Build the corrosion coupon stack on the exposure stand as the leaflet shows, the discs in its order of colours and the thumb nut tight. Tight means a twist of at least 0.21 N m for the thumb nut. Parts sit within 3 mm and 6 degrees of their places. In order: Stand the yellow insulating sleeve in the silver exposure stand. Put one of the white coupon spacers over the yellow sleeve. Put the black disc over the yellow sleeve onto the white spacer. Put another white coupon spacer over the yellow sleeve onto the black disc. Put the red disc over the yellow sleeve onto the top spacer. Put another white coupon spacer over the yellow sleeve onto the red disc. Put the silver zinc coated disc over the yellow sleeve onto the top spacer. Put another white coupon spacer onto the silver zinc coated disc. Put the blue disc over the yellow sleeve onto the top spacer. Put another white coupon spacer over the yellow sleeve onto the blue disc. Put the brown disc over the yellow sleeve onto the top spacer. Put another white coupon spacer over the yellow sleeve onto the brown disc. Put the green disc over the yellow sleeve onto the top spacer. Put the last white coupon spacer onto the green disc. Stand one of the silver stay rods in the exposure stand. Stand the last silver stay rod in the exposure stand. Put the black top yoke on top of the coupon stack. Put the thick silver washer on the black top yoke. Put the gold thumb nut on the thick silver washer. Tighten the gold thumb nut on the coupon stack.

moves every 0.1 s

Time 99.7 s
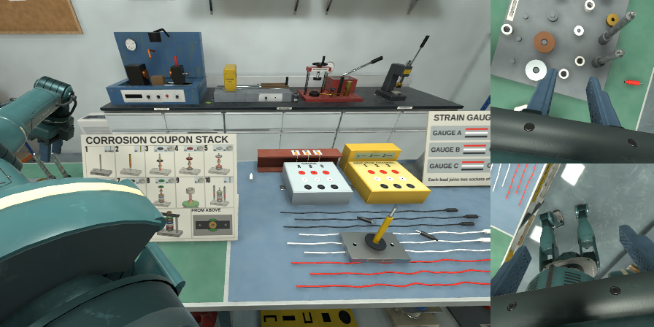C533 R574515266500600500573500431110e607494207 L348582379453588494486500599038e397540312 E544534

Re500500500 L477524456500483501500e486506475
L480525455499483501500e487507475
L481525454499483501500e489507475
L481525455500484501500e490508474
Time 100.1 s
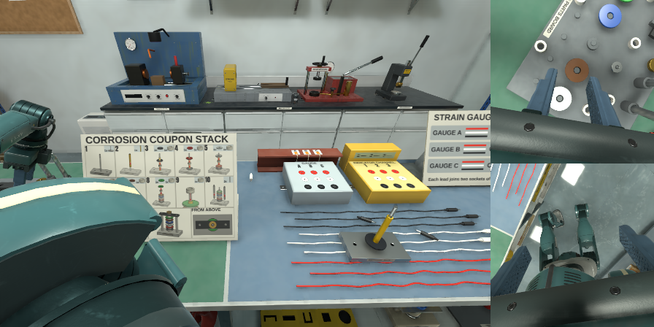C533 R574515266500600500573500431110e607494207 L339593358454587480460500592038e391543300 E544534

L482527456500486500500e491509477
L484530461500489500500e493510480
L486531467500492500500e496512481
L490526476500496500500
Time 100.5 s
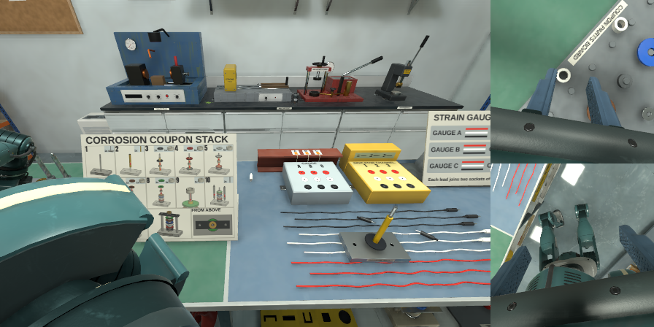C533 R574515266500600500573500431110e607494207 L332607342458587474447500585038e388548291 E544534

L494519485
L498509494
hold
L500500500
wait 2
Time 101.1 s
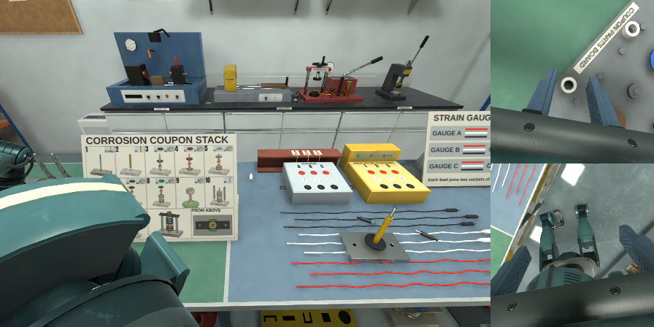C533 R574515266500600500573500431110e607494207 L331610340458587474447500585038e388549288 E544534

hold
L501505500
L501510501
L500515501
L500518501
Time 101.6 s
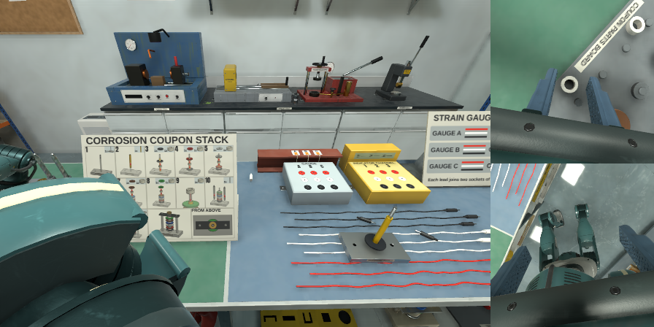C533 R574515266500600500573500431110e607494207 L332614340458587474447500585038e388551289 E544534

L501516500
L501511501500500500500
L500506500
L500502500
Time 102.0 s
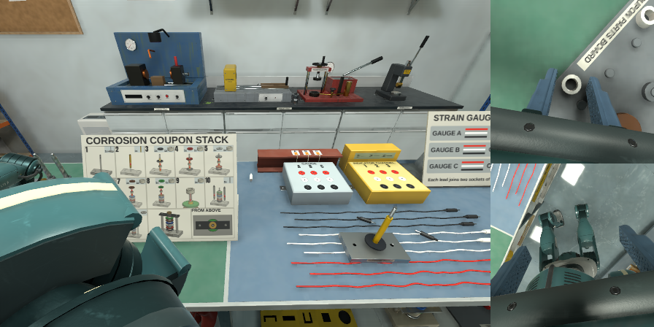C533 R574515266500600500573500431110e607494207 L332620340458587473447500585038e389553290 E544534

hold
L500499500500500500476
hold
hold
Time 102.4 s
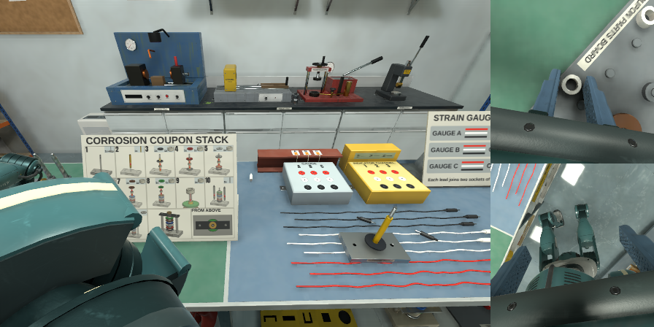C533 R574515266500600500573500431110e607494207 L332620340458587473447500585025e389553290 E544534

hold
hold
hold
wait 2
L500492500
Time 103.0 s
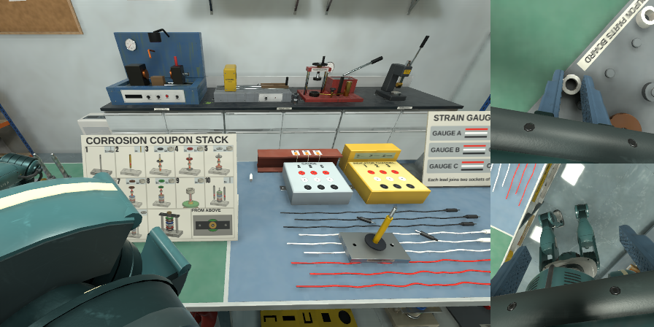C533 R574515266500600500573500431110e607494207 L332619340458587473447500585023e389553290 E544534

L500481501
L500469501e498489494
L502461504500501500500e498487494
L507461514500506500500e498485502
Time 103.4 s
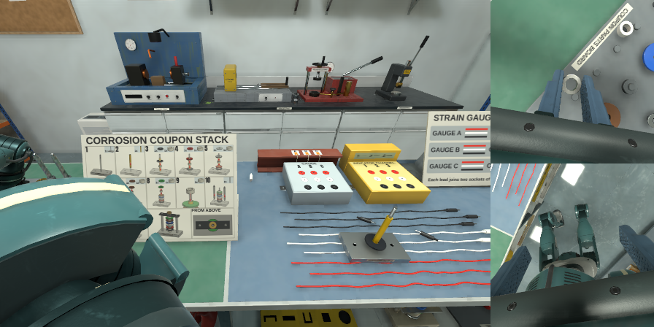C533 R574515266500600500573500431110e607494207 L332604342457587475448500586023e388548288 E544534

L512465525499510500500e501485509
L516470536499514500500e504489514
L519474542500516500500e505491518
L520475545500517500500e507493521
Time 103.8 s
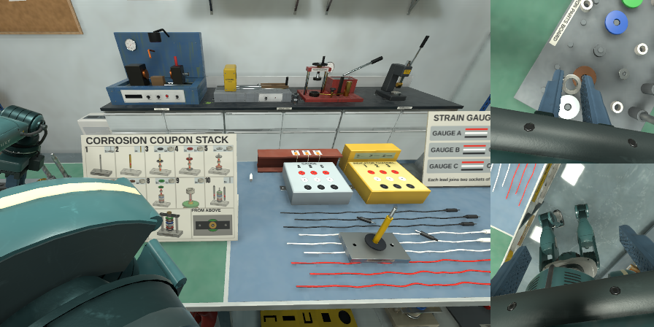C533 R574515266500600500573500431110e607494207 L340591358453587484468500595023e389543294 E544534

L520475545500518500500
L521474545500518500500
L521475544500517500500
L523475544500518500500
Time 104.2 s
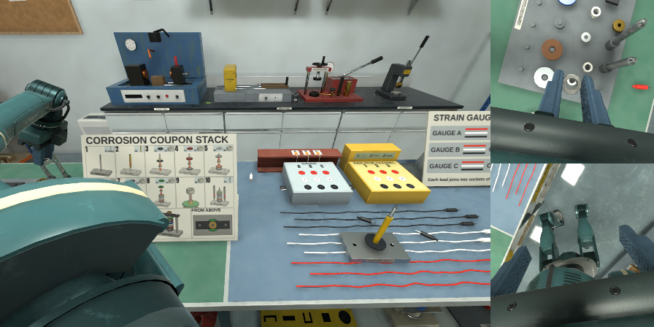C533 R574515266500600500573500431110e607494207 L349580378451587497495500600023e393539305 E544534

L525476542500518501500
L529478539500518501500e512502521
L533481535500519500500
L538483531501519499500
